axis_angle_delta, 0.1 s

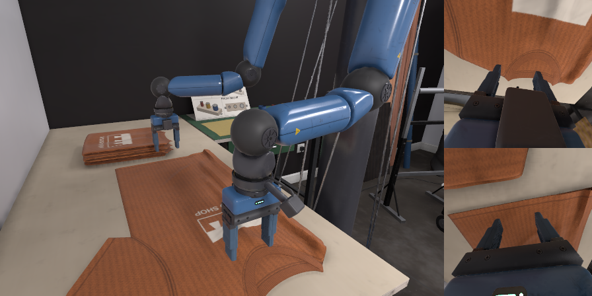R 467 -328 873, -1 0 -100, -100 0 1, 69. L 462 273 872, -1 0 -100, -100 0 1, 70. Base. Camera 681 602 1214, -41 -84 -35, -90 44 0

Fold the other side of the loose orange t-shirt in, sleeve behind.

right position: 3.1 0.0 -0.9; rotation: 0.14 -0.99 0.01 0.2
left position: 3.0 0.1 -0.9; rotation: 0.33 -0.94 0.00 0.7
base: 0.0 0.0 0.0
